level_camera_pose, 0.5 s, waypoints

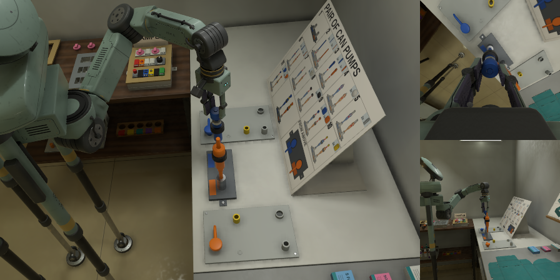R -38 794 781, 0 100 0, 79 0 -61, 34. Base. Camera 1053, -5 77 64, 100 7 0
R490698445500600500579500439034 B500500500

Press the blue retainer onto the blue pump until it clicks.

R490702445500600500579500439020
